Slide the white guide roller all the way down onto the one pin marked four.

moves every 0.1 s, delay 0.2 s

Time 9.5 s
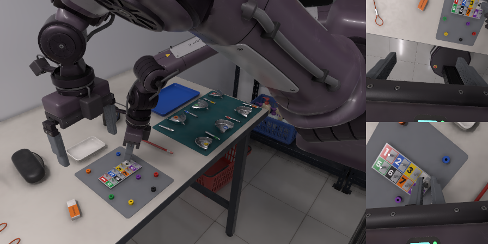C533 R456643419470595499498500600013e543550443 L453588362500600500557500582110e497498303

hold
R502500500
R502502500
R502503500
R503504500
R503504500
R502503501
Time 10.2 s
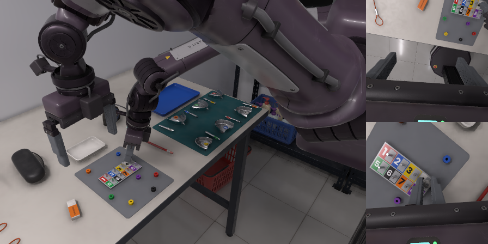C533 R456645419470595499498500600013e543551443 L453588362500600500557500582110e497498303

R502501501
R502501501
hold
hold
hold
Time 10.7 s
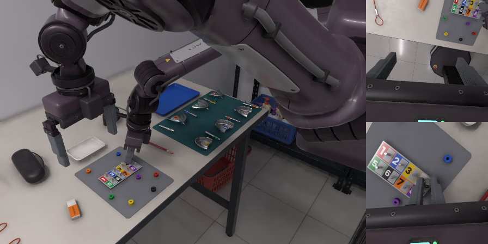C533 R456646419470595499498500600013e543552442 L453587362500600500557500582110e497498303

hold
R502499500500500500510
R502499500500500500506
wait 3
R502499500
R502497500
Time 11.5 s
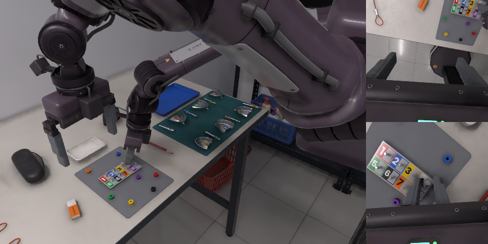C533 R456647419470595499498500600023e543552442 L453588362500600500557500582110e497498303

R502493500
R502487501
R503481501
R503475501
R505470500e500482505
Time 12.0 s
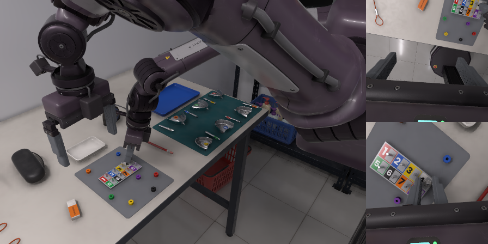C533 R456644419470595499498500600019e543550443 L453588362500600500557500582110e497498303

R509466500e503478510
R516465500e507478517
R520470500e509480518
R521478501e509485516
R519487500500500500500e507494513
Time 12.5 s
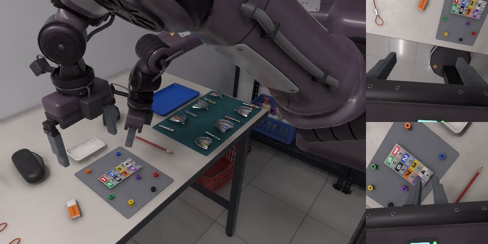C533 R460627419470595499498500600019e546539451 L453588362501600500557500582110e497498303

R513492500e504498508
R508496500e501498502
R504498500
hold
hold
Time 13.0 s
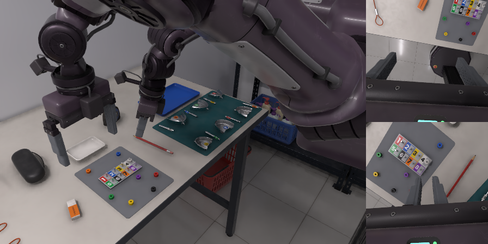C533 R467620419470595499498500600019e549534458 L453587362500600500557500582110e497498303

R502499501
hold
hold
hold
hold
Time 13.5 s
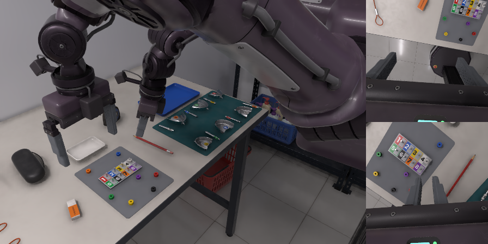C533 R467620419470595499498500600019e550534458 L453588362500600500557500582110e497498303

hold
hold
hold
hold
hold
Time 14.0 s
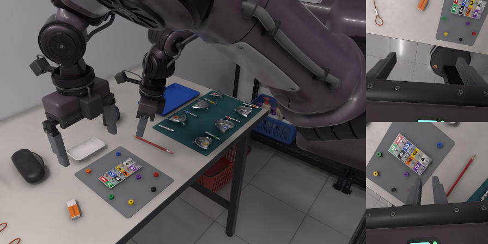C533 R467620419470595499498500600019e550534458 L453588362500600500557500582110e497498303

done
